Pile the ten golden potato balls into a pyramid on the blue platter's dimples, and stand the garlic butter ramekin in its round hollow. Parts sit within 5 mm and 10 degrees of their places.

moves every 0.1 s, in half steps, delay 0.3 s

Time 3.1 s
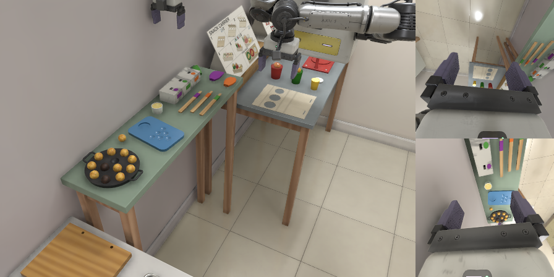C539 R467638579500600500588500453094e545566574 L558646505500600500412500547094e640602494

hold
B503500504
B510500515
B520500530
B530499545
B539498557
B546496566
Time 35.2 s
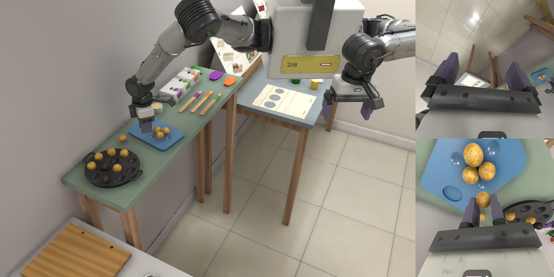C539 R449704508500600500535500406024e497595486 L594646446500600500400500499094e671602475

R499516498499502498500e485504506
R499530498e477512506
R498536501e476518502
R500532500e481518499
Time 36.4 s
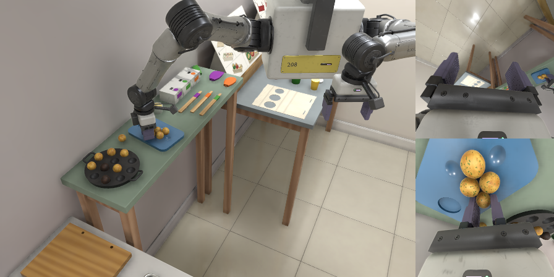C539 R449713508500600500534500406033e491600487 L594646446500600500400500499094e671602475

hold
R500492500
R500482500
R500468500
R499462496500502500500
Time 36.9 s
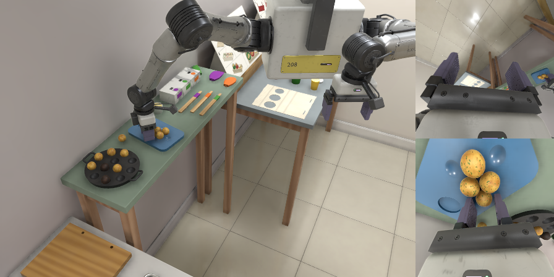C539 R449712508500600500534500406037e492599487 L594646446500600500400500499094e671602475

R488468478500512500500
R474480457500522500500
R459490434500532500500e521534470
R452498422500538500500e516546469
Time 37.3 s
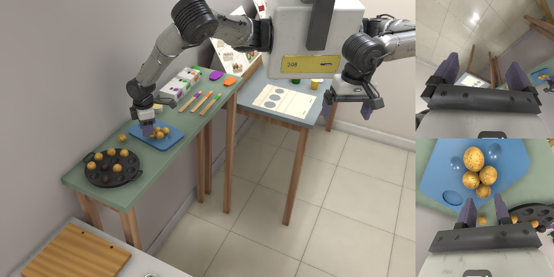C539 R448705506500600500530500405037e496596486 L594646446500600500400500499094e671602475

R454506423500538500500e509550473
R462512436500534500500e503548479
R473514453500524500500
R482512472500516500500
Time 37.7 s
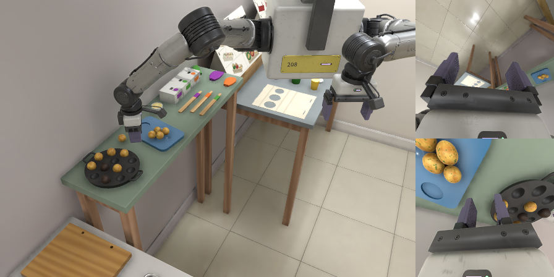C539 R439704491500600500506500400037e500605479 L594646446500600500400500499094e671602475

R492508488
hold
hold
hold
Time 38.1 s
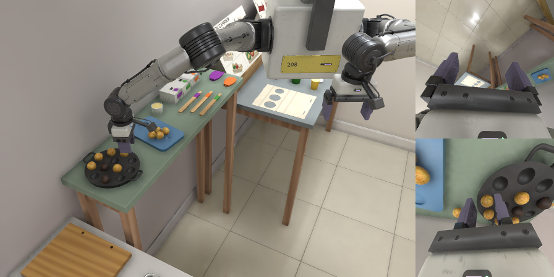C539 R435707484501600500493500400037e500612477 L594646446500600500400500499094e671602475

R498512501
R498524501
R500528500
R500524500499500502497
R500518500499500502496
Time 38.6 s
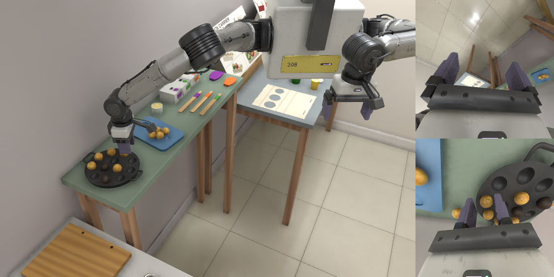C539 R435709484500600500493500400037e499613477 L594646446500600500400500499094e671602475

R500512500500500500500
R500504500
R500500500500500500497
hold
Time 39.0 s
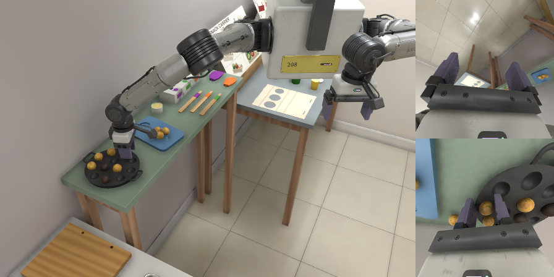C539 R435713484500600500493500400037e498616476 L594646446500600500400500499094e671602475

R500500500500500500497
hold
hold
hold
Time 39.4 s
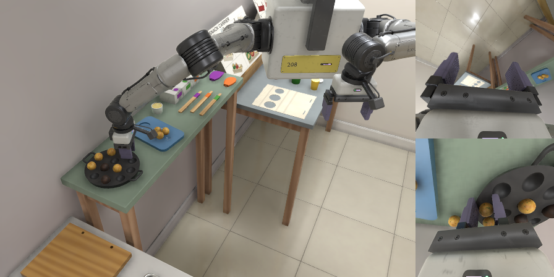C539 R435713484500600500493500400029e498616476 L594646446500600500400500499094e671602475

R500500500500500500497
R500500500500500500496
hold
hold
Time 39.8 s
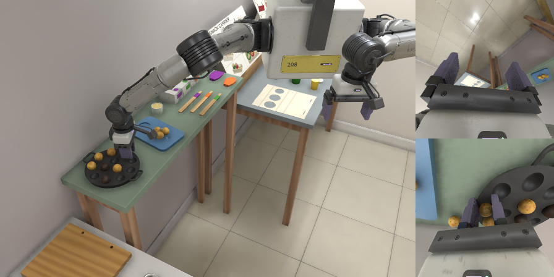C539 R435713484500600500493500400026e498616476 L594646446500600500400500499094e671602475

R500490500
R500478500
R500464500e509474504
R504456501500502500500e512466505
R522460513500514500500
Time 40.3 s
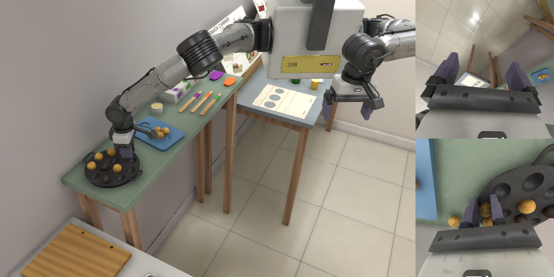C539 R435712484500600500493500400024e499615477 L594646446500600500400500499094e671602475

R545472527500528500500
R569484541500536500500
R584488550500540500500e549460499
R593494554499540498500e548460502
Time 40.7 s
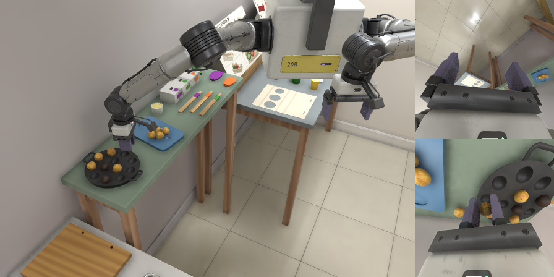C539 R438704486500600500486500401024e504607477 L594646446500600500400500499094e671602475

R593500554501540498500e544468501
R584506550502540499500
R569510541500540500500
R549512528500530500500
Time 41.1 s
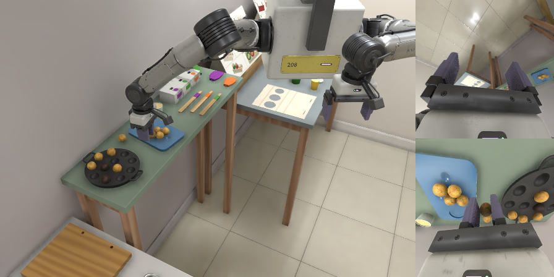C539 R456702497500600499459499409024e514600477 L594646446500600500400500499094e671602475

R529512517501518498500
R514508507501508498500
R503502503
hold
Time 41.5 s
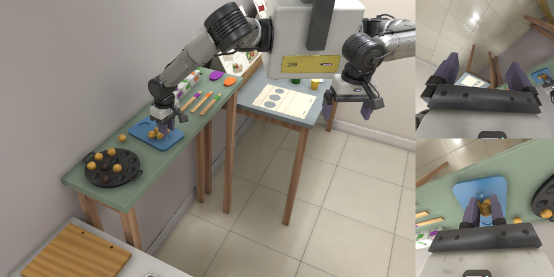C539 R469704504499600500437499422024e518598476 L594646446500600500400500499094e671602475

R500500500500500500500
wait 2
R500514500
R500530500
R500536500
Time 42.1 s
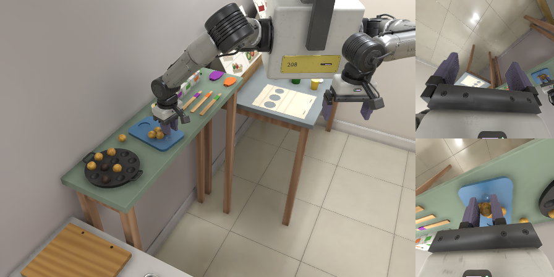C539 R470705505500600500436500424024e518599476 L594646446500600500400500499094e671602475

R500532500
R499522498
R499512498500500500513
hold
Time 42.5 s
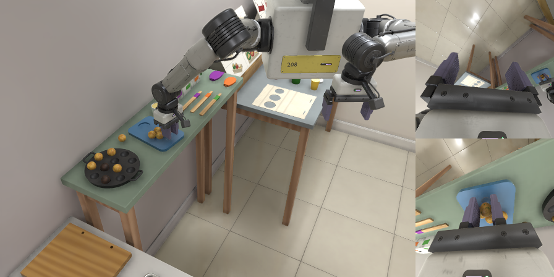C539 R470710505500600500436500424024e515604475 L594646446500600500400500499094e671602475

hold
hold
hold
hold
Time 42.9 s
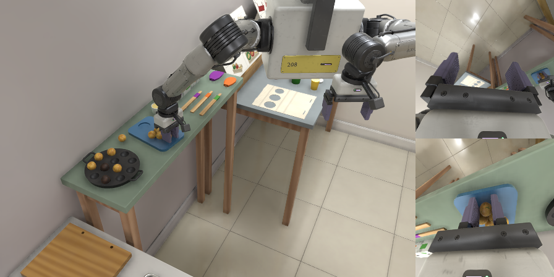C539 R470713505500600500436500424035e514605474 L594646446500600500400500499094e671602475

R500490500
R500480500
R500470500e509470510
R496464499500502500500
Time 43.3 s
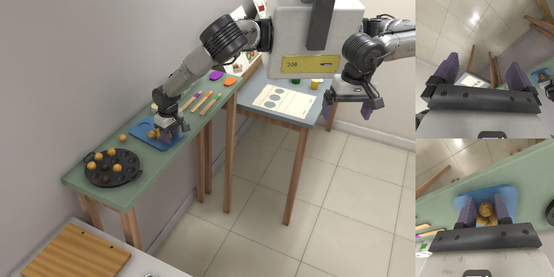C539 R470712505500600500436500424037e514604474 L594646446500600500400500499094e671602475

R475468492500516500500
R450478484500532500500
R423486475500540500500
R405490470500540500500
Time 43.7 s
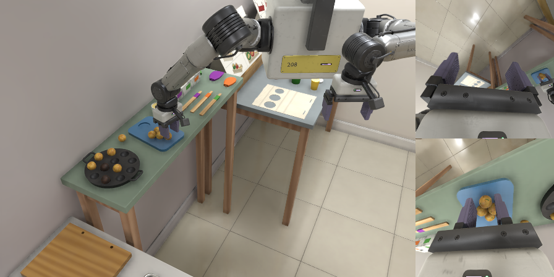C539 R468705504500600500432500427037e516599476 L594646446500600500400500499094e671602475

R396494468500540500500
R396500468501542502500e449542501
R398504467499542502500
R400508467498540501500
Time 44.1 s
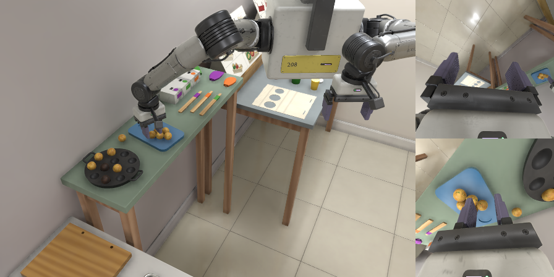C539 R449703498501600500414501449037e508605476 L594646446500600500400500499094e671602475

R409512471500540500500
R423514477500540500500
R448514483499534502500e465534509
R466512489499526502500
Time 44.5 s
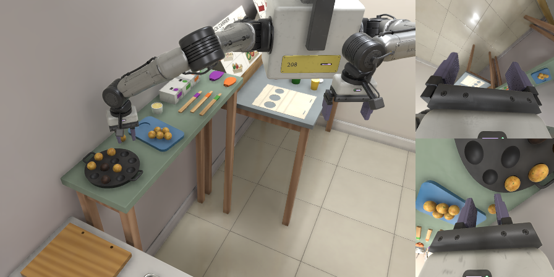C539 R428704491500600500403501477037e497616477 L594646446500600500400500499094e671602475

R484508494498516501500
hold
hold
hold
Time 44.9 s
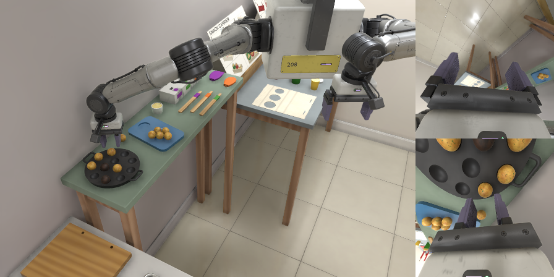C539 R420707489500600500400500497037e492622478 L594646446500600500400500499094e671602475

hold
R502512499
R501524498
R500528500
R500526500500500500497
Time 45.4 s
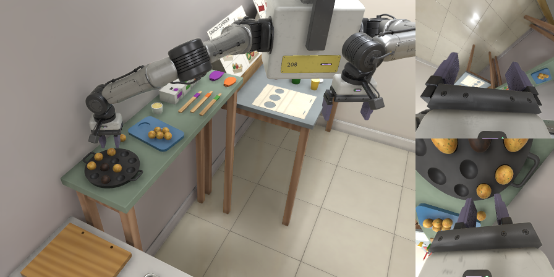C539 R420707489500600500400500497037e491622478 L594646446500600500400500499094e671602475

R500518500
R500510500500500500496
R499504498
R500502500500500500497
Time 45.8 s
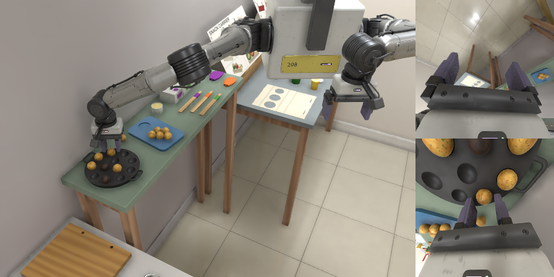C539 R420712489500600500400500497037e491625478 L594646446500600500400500499094e671602475

hold
R500500500500498500497
hold
R500500500500500500500
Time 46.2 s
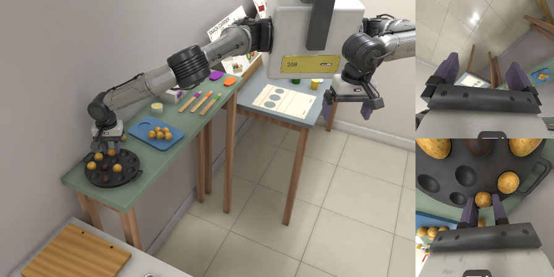C539 R420713489500600500400500497030e490627478 L594646446500600500400500499094e671602475

hold
R500500500500500500497
R500500500500500500496
hold
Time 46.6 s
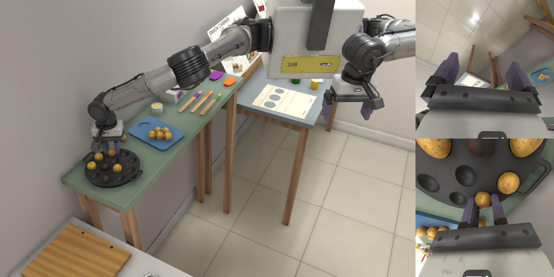C539 R420713489500600500400500496027e490627478 L594646446500600500400500499094e671602475

R500498500
R500490500
R500480500
R500464500e507470502
R502454501
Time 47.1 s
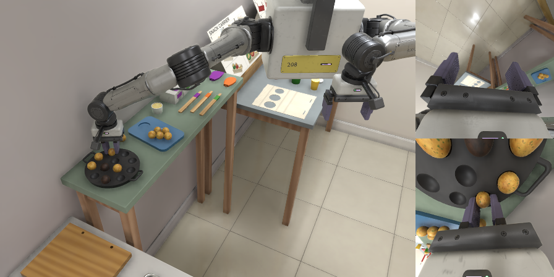C539 R420713489500600500400500496024e491626478 L594646446500600500400500499094e671602475

R516462514
R535476530
R553486544
R562488554e530458496
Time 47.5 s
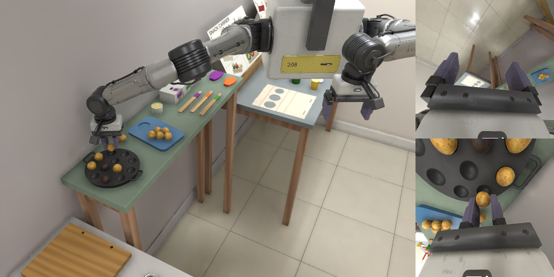C539 R421705489500600500400500496024e493620478 L594646446500600500400500499094e671602475

R570490558e531458498
R570494560e525460501
R571498562e521466503
R570500560e518470504
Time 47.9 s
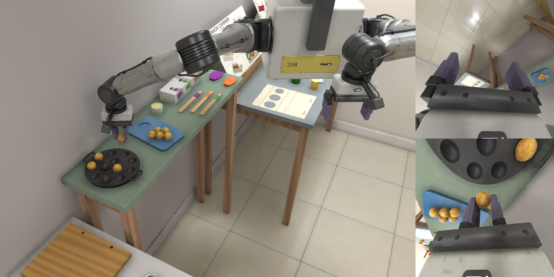C539 R432702499500600500400500496024e499612477 L594646446500600500400500499094e671602475

R570504560e512474505
R568506558
R562508552
R551510544
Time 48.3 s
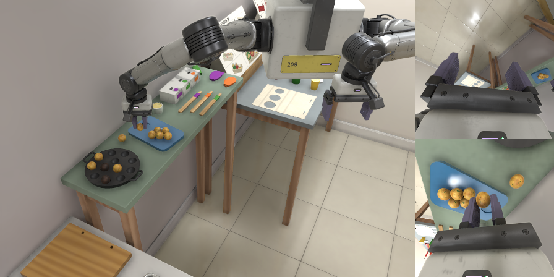C539 R447702512500600500400500496024e503605478 L594646446500600500400500499094e671602475

R536510532
R522508519
R510504508
hold
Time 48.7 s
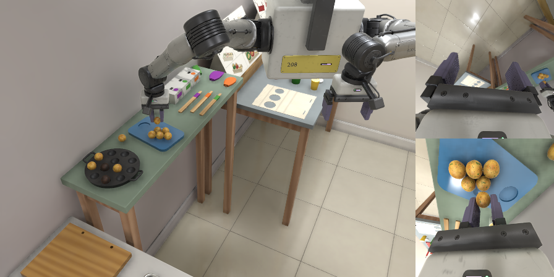C539 R459704522500600500400500496024e502603479 L594646446500600500400500499094e671602475

hold
R500500500
R500504500
R500516500
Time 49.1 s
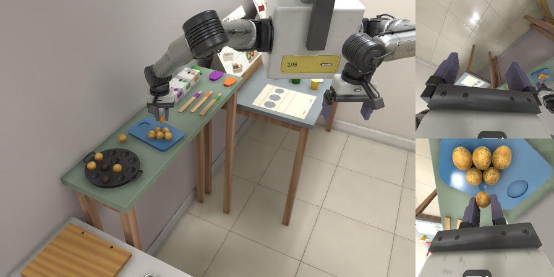C539 R461704524500600500400500496024e502603479 L594646446500600500400500499094e671602475

R500528500
R500534500
R500532500
R500522500
R500512500500500500513
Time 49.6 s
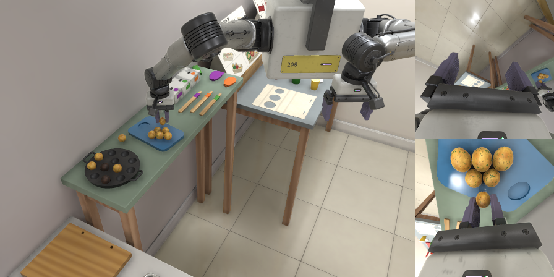C539 R461708524500600500400500496024e500607479 L594646446500600500400500499094e671602475

hold
hold
hold
hold
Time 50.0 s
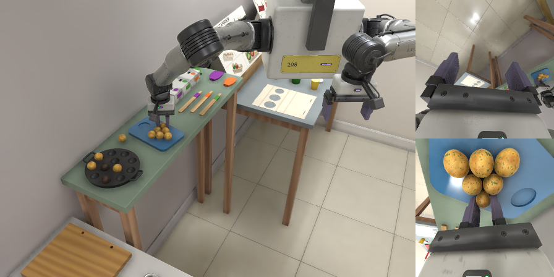C539 R461713524500600500400500496024e499610478 L594646446500600500400500499094e671602475

hold
hold
hold
R500492500
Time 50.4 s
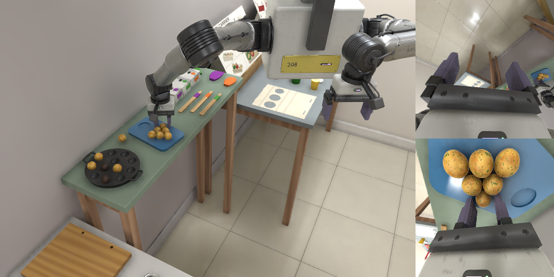C539 R461713524500600500400500496037e499610478 L594646446500600500400500499094e671602475

R500482500
R500468500
R496462499500498500500
R478468487500484500500
R457478472500468500500
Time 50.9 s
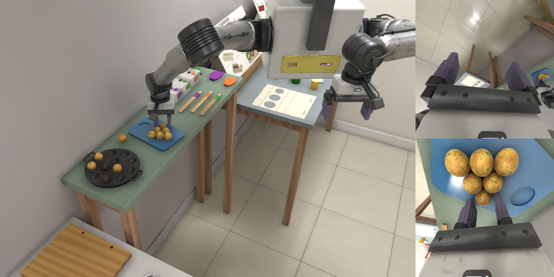C539 R461710524500600500400500496037e500607479 L594646446500600500400500499094e671602475

R433486458500460500500e491500505
R418492450500460500500
R411498447501460502500
R413504447501460502500
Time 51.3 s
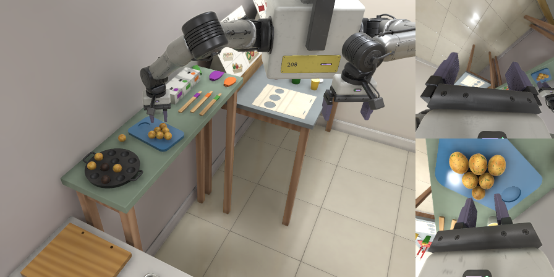C539 R455704520500600500402500481037e501604479 L594646446500600500400500499094e671602475

R421512453500460500500
R433514460500460500500e463526510
R455516471498464501500
R473514483498472501500
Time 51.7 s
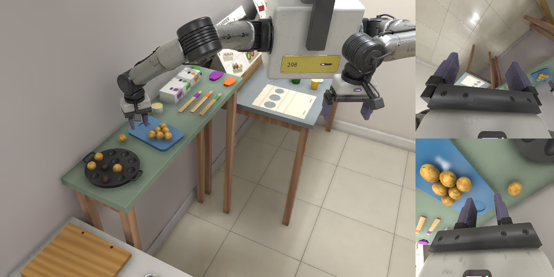C539 R439704510500600500410500457037e497609479 L594646446500600500400500499094e671602475

R488508493500484500500
hold
hold
hold
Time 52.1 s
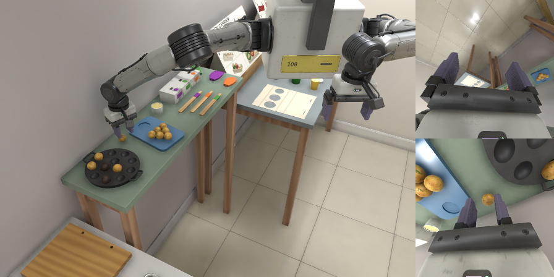C539 R428707504500600500425500434037e491614481 L594646446500600500400500499094e671602475

hold
R498514501501500504500
R494528502502500508500
R496534501
R498532501501500504497
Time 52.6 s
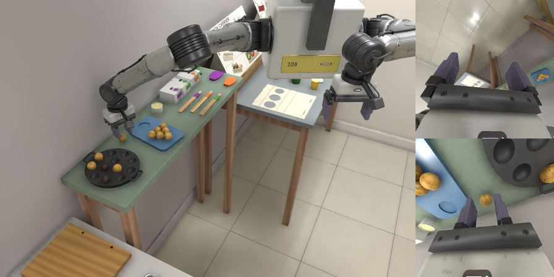C539 R428707503500600500426500433037e491614481 L594646446500600500400500499094e671602475

R500522500501500502496
R500512500
hold
hold
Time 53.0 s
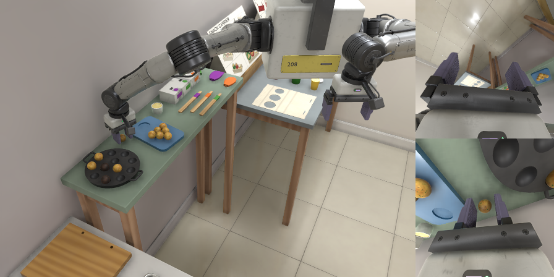C539 R427714503496600502426498433037e490619480 L594646446500600500400500499094e671602475

R502500499500500500497
hold
R500500500500500500497
hold
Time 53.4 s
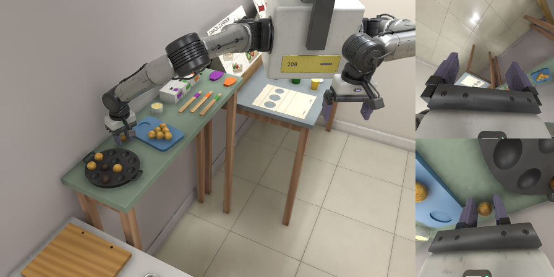C539 R427715503496600502426498433030e490619480 L594646446500600500400500499094e671602475

hold
hold
R500500500500500500497
R500500500500500500496
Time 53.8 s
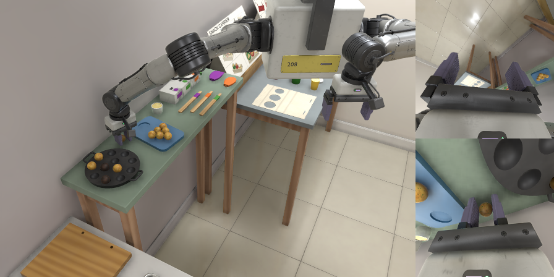C539 R427715503496600502426498433027e490619480 L594646446500600500400500499094e671602475

hold
hold
R500490500
R500478500
R500460500e507472504
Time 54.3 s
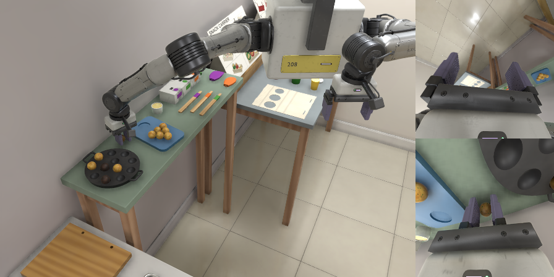C539 R427715503496600502426498433024e490619480 L594646446500600500400500499094e671602475

R504448501500498500500e514462505
R522452506499484498500
R545466515501468498500
R573476524501460498500
